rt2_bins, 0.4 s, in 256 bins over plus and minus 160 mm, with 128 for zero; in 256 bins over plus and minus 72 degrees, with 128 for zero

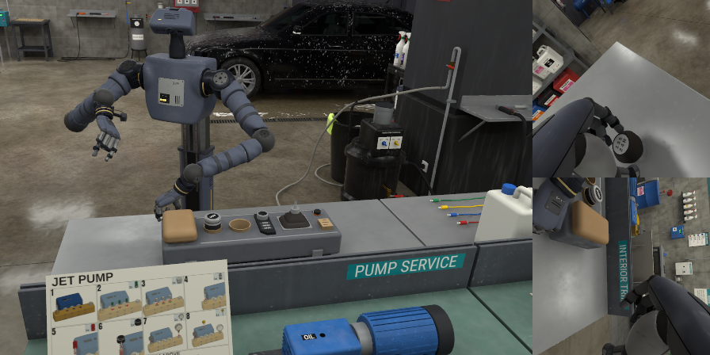R 602 -14 321, 56 -19 -81, 32 95 0, 34, tips 15 13 124, 15 81 125, 7 43 74, -10 40 66, -22 39 60. L 491 169 51, 0 0 -100, -39 92 0, 31, tips 15 -14 124, 15 -77 125, 6 -44 74, -10 -40 66, -21 -39 59. Base. Camera 1851 966 914, -88 -26 -40, -31 95 4

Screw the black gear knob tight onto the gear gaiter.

0 128 128 128 128 128 128 165 128 128 128 128 128 128 128 128 128 128 128 128 128 128 128 128 128 125 128 128 128 191 128 126 128 128 130 128 128 128 128 128 128 128 128 128 128 128 128 128
